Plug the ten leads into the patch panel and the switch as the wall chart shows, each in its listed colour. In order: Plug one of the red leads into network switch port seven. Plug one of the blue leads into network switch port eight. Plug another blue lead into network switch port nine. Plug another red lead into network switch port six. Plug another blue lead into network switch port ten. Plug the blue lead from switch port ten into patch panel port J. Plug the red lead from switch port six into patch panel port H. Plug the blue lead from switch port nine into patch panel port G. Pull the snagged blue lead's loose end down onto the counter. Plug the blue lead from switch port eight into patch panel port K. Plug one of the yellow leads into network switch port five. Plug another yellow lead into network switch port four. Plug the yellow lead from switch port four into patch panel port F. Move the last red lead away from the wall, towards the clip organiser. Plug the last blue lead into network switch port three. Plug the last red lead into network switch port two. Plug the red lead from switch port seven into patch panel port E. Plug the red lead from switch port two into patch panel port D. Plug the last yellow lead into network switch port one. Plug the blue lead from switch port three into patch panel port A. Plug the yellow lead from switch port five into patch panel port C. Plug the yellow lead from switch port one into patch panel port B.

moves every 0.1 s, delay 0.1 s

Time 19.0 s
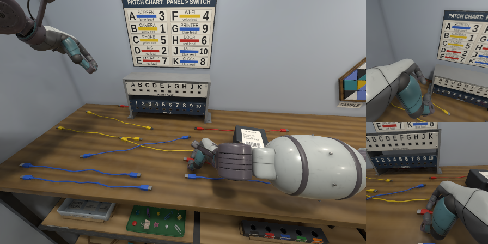C535 R507616351448584518533500594002t526539632i527570635m508554590e639567291 L419539386549584523542500409018t524468633i526415635m508445593e341521255 E495534

Rt499510497i501491496m500500496
R501497501m500500496
R501488501t500510497m500500496
R496476500500501499500t500508497i501492496m500500496e494487509
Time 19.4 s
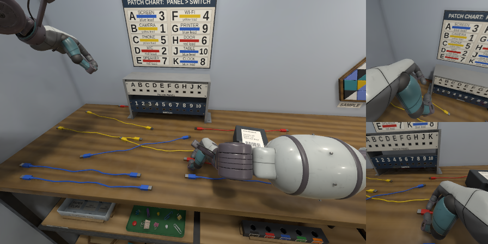C535 R508615351448584518533500594001t525540633i527570635m509554585e639567291 L419539386549584523542500409018t524468633i526415635m508445593e341521255 E495534

R488465497500504499500t500504498i501495497m500500496e486485519
R476460495500508500500t500504499i501495498m500500496e471488531
R464461493500513500500t500505498i501494497m500501497e451492545
R456464492500516499500t500506498i501493497
